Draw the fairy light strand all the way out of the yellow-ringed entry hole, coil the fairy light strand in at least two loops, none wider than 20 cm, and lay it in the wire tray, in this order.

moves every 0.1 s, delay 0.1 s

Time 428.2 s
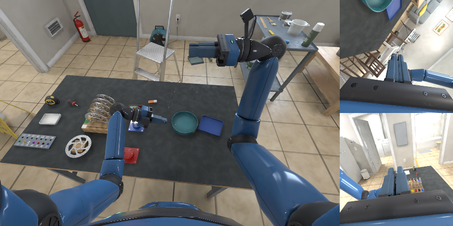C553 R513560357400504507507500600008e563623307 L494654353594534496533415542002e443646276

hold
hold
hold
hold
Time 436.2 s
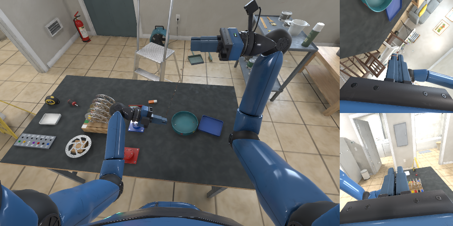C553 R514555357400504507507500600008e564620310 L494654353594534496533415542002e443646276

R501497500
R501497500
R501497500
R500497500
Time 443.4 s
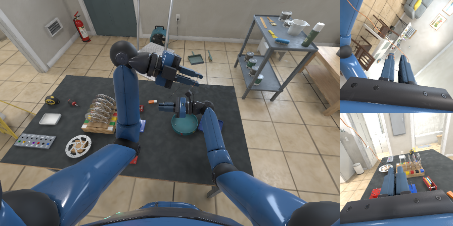C553 R484644366400504508508500600008e549640284 L522576345594535496533415541015e458627307

R500498450 L500502546
R502492450 L498507546
R504486452 L496514544
R506481454 L494519542
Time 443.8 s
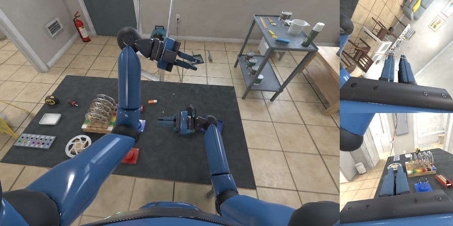C553 R484642344400504508508500600008e550648263 L522578365594535496533415541014e458619315

R509475458 L492524539
R511470462 L490528535
R512465467 L489532530
R514460474 L487537525
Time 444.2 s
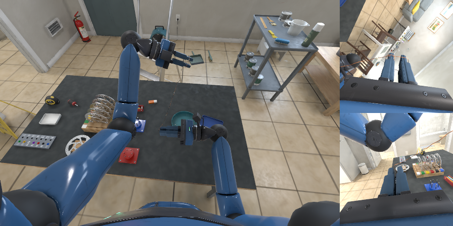C553 R489631326400504508508500600008e552650246 L519589381594534496533415541015e455615319

R517457481 L485541518
R518455487 L485543512
R518453495 L485542505
R518453502 L484542498
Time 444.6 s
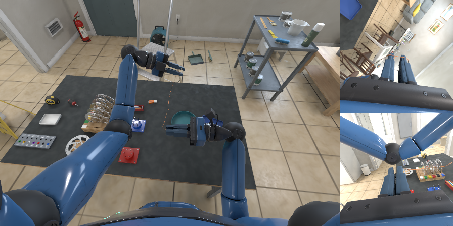C553 R496612318400504507508500600008e552651244 L512607388594534496533415541015e451617318

R518454508 L484541489
R518455513 L485538482
R518457519 L487534475
R517460526 L489529470
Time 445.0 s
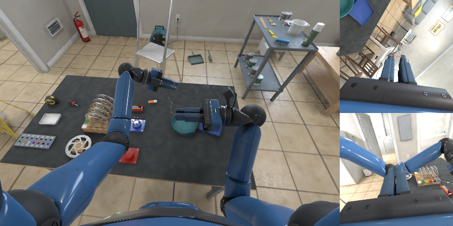C553 R504592323400504507507500600008e555649262 L506625383594534497532415541014e447626309

R515464533 L491523466
R513470538 L493517464
R511477543 L495511463
R510483547 L496506462
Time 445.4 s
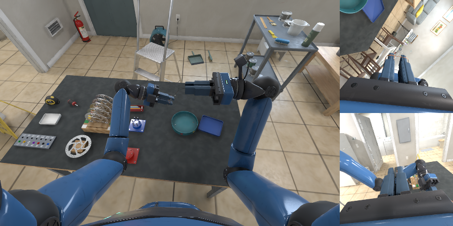C553 R511577338400504506506500600008e560640285 L502634368594534497533415541014e445637295

R507490549 L498501463
R504497549 L500496464
R501506549 L502491466
R499511546 L503489470
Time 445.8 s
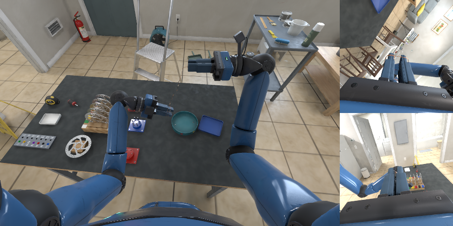C553 R513574359400504506506500600008e562630300 L501634351594535497533415541014e445644281

R498509528 L503492483
L501497495
hold
hold
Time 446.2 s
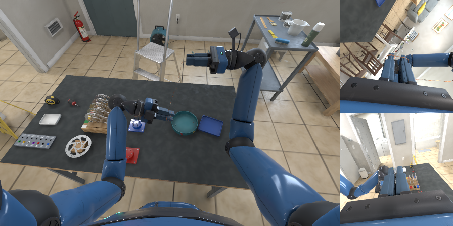C553 R513577369400504507507500600008e562626305 L502631345594535497533415541014e445646275

R500500500
R500500500
hold
hold
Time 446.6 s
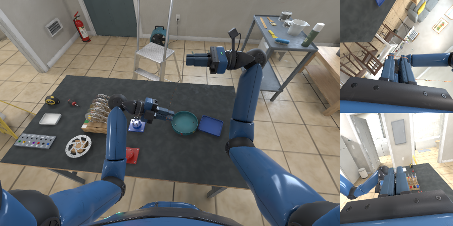C553 R513577369400504507507500600008e562626305 L502631345594534497533415541014e445646276

L500500499
hold
hold
hold
